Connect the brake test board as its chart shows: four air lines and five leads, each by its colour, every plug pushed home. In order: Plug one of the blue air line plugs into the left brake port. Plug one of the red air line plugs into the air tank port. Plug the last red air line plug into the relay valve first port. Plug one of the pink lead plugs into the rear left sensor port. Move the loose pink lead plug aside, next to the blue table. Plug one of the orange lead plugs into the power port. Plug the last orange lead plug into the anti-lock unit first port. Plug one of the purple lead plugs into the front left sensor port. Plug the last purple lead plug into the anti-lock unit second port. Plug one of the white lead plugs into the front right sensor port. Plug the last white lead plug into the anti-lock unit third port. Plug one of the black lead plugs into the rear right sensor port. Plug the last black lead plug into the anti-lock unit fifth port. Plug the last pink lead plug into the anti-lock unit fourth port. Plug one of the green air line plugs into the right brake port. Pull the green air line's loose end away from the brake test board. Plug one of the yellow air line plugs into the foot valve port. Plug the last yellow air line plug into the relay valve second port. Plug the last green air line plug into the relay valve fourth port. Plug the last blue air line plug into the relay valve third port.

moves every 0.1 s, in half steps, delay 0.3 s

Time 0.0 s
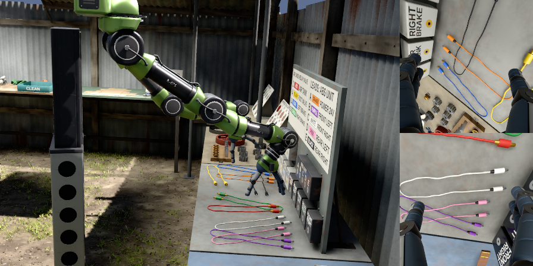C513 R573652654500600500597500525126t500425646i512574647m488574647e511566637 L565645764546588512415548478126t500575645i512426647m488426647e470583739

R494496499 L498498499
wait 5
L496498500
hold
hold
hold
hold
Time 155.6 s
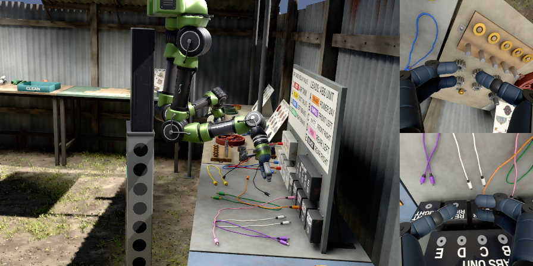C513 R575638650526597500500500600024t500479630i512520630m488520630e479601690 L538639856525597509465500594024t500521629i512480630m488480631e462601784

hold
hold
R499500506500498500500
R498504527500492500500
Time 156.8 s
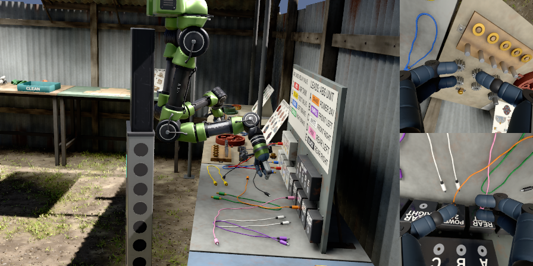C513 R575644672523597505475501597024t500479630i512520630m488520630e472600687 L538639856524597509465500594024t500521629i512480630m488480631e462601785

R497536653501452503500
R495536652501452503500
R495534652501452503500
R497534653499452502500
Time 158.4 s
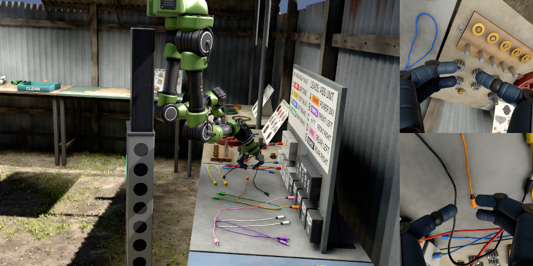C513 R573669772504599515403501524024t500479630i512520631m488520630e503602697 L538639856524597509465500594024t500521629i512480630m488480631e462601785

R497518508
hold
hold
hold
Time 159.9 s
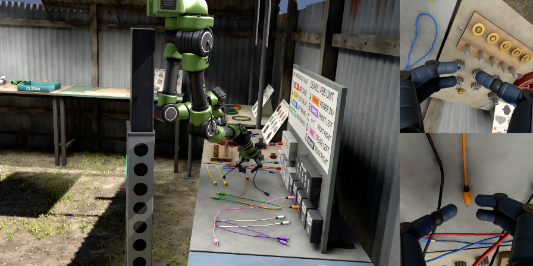C513 R573677781503599515401500514024t500479630i512520631m488520630e508600705 L538639856525597509465500594024t500521629i512480630m488480631e462601785

R498538499
hold
R498504499501500498500
hold
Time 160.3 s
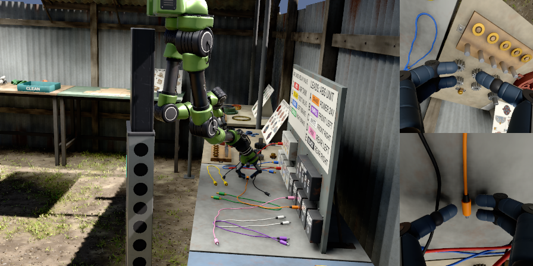C513 R573685782501599516401500510024t500479630i512520631m488520630e509599707 L538639856525597509465500594024t500521629i512480630m488480631e462601785

hold
hold
hold
Rt500499500i500501501
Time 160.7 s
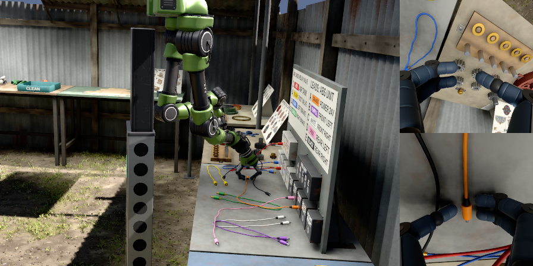C513 R573686782502599516401500510024t500479629i512520630m488520630e510599707 L538639856525597509465500594024t500521629i512480630m488480631e462601785

hold
Rt500502500i500498501m500498500
Rt500505500i500496500m500495500
Ri500495500
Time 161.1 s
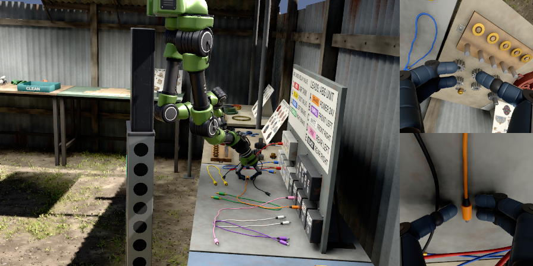C513 R573686782502599516401500510024t500479629i512520630m488520630e509599707 L538639856525597509465500594024t500521629i512480630m488480631e462601785

Rt500505500i500495500m500495500
Rt500505500i500496500m500495500
Ri500496500m500495500
Rt500505500i500496500m500495500
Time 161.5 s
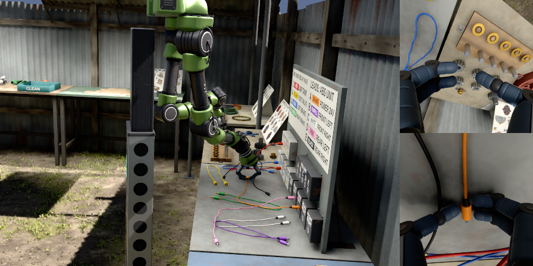C513 R573687782502599516401500510016t500483629i512516630m488516630e509599707 L538639856525597509465500594024t500521629i512480630m488480631e462601785

Rt500500501i500500501m500499500
Rt500506496i500496498m500495497
Rt500514491i500490495m500489494
R499498497t500520485i500485491m500484490
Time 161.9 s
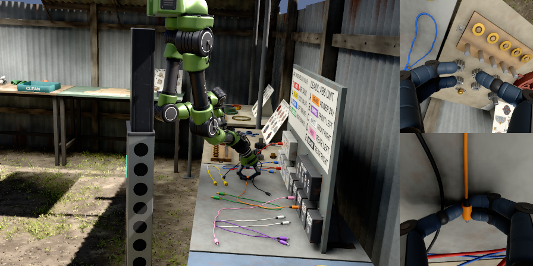C513 R573686782502599516401500510008t500487630i512512631m488512631e509599707 L538639856525597509465500594024t500521629i512480630m488480631e462601785

R499476497508500495500t500518487
R497446493515502491500
R494414482521506485500t500515489
R491392469522510483500
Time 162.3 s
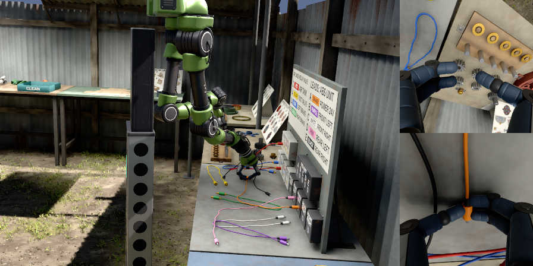C513 R573686782502599516401500510004t500490627i512512630m488512631e509599707 L538639856524597509465500594024t500521629i512480630m488480631e462601785

R489376458522512483500
R487368449521514485500
R487362445522516488500
R486360439521518489500
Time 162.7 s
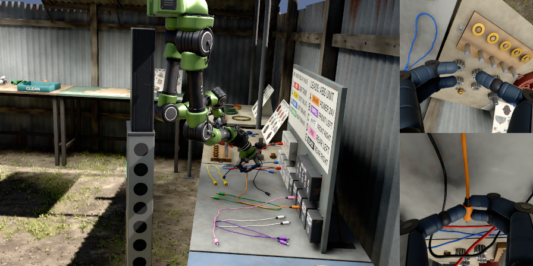C513 R572672779511596527401507514004t500491626i512512630m488512631e503602698 L538639856525597509465500594024t500521629i512480630m488480631e462601785

R486356435521520489500
R486354432521522489500
R486354428521524489500
R487356422520524491500
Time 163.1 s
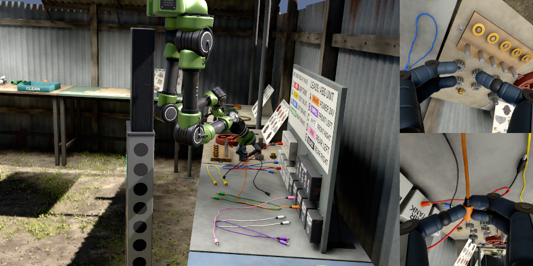C513 R570649770521590537404512525004t500491626i512512630m488512631e494603684 L538639856524597509465500594024t500521629i512480630m488480631e462601785

R492364410519528493500
R499376398518532494500
R511400384515540498500
R522424370511546502500
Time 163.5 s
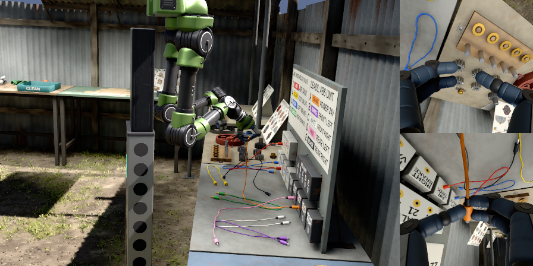C513 R568624758532584544409514539004t500491626i512512630m488512631e486601673 L538639856525597509465500594024t500521629i512480630m488480631e462601785

R535462360505554508500
R545496356499560513500
R551530357495564520500
R553552361492564524500
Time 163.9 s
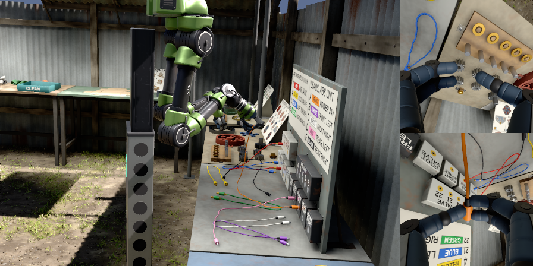C513 R571607738542580543421510560004t500491626i512512630m488512631e479600668 L538639856525597509465500594024t500521629i512480630m488480631e462601785

R552572367492564528500
R549588375490562531500
R547598386490558536500
R548604396490554539500
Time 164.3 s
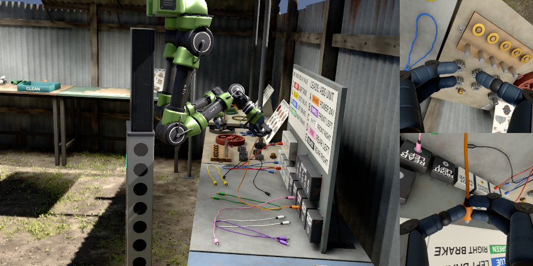C513 R579612713545585525446504584004t500491626i512512630m488512631e476600674 L538639856525597509465500594024t500521629i512480630m488480631e462601785

R551600409493548538500
R556592422494544536500
R560568441495534530500
R561544462496522521500
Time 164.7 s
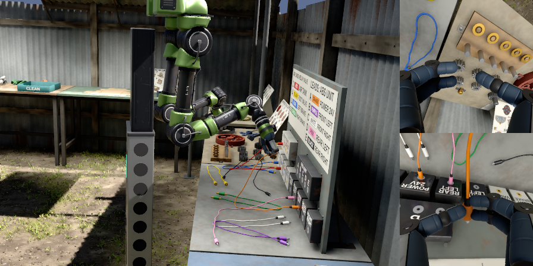C513 R587629694532594508476500597004t500491626i512512630m488512631e484602682 L538639856525597509465500594024t500521629i512480630m488480631e462601785

R545522481
R523508493498504503500
hold
R498498499
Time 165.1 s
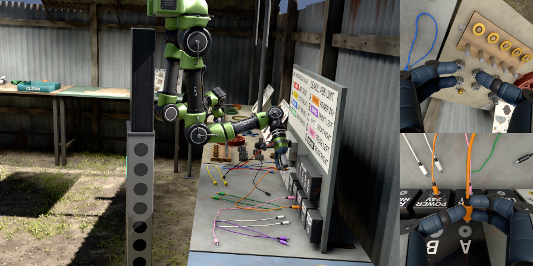C513 R597641684516599502495499600004t500491626i512512630m488512631e501602687 L539639856524597509465500594024t500521629i512480630m488480631e462601785

hold
hold
R510498499499502502500
R517498499
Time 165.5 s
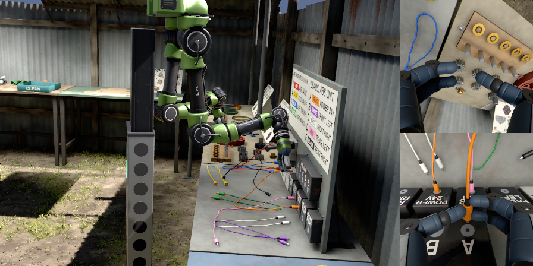C513 R599641684516599501496500600004t500491626i512512630m488512631e505602687 L538639856525596509465500594024t500521629i512480630m488480631e462601785

R522498499
R520500498
R520498498
R518496497
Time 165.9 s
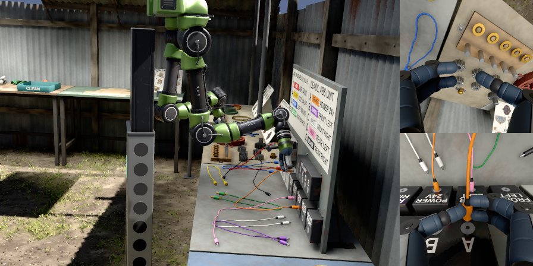C513 R601641684515599500497500600004t500491626i512512630m488512631e507602688 L538639856524597509465500594024t500521629i512480630m488480631e462601785

R517498499
R517498499
R520496498
R523496498
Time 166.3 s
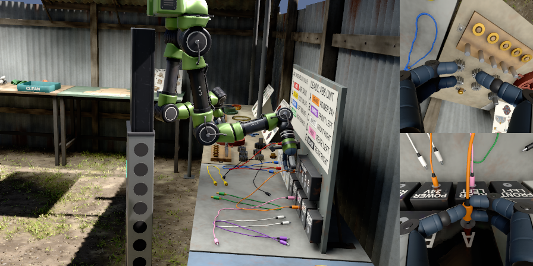C513 R604641684515599500497500600004t500491626i512512630m488512631e511601688 L538639856525597509465500594024t500521629i512480630m488480631e462601785

R524496499
R527496498
R523496498
R520494498
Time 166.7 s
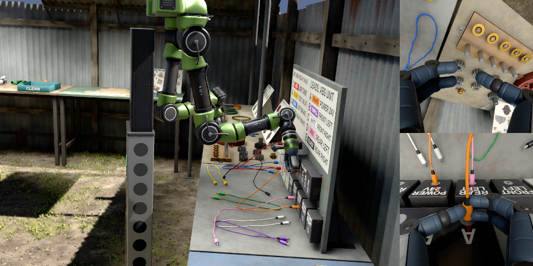C513 R606641684514599500496500600004t500491626i512512630m488512631e514601689 L538639856525596509465500594024t500521629i512480630m488480631e462601785

R518498497
R517502499
R511502497
R506500499
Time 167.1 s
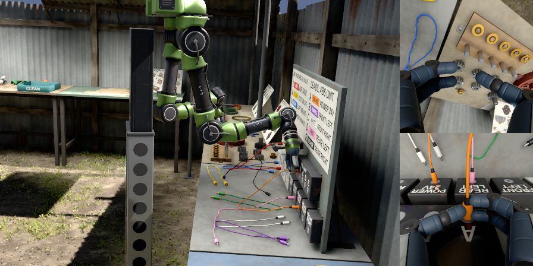C513 R607641684514599500497500600004t500491626i512512631m488512631e515600689 L538639856525596509465500594024t500521629i512480630m488480631e462601785

R500500500
R496500500
hold
hold
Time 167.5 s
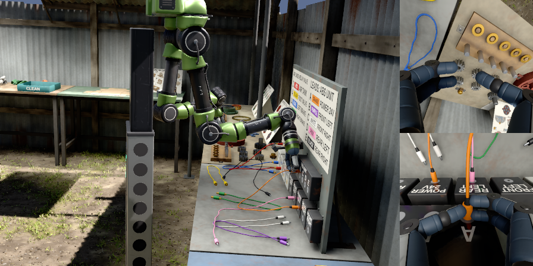C513 R607641684515599500497500600004t500491626i512512631m488512631e515601689 L538639856525596509465500594024t500521629i512480630m488480631e462601785

hold
R498498499
hold
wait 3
Rt500510493i500489493m500488492
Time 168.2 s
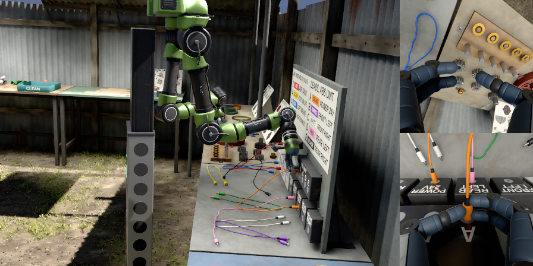C513 R607641684515599500497500600004t500491626i512512631m488512631e514601689 L538639856524597509465500594024t500521629i512480630m488480631e462601785

Rt500499500i500498497m500497497
Rt500490503i500506499m500506499
Rt500488504i500508500m500508500
Rt500487504i500508501m500508501
Rt500494502i500504501m500504501
Rt500498500
R496498500t500501500
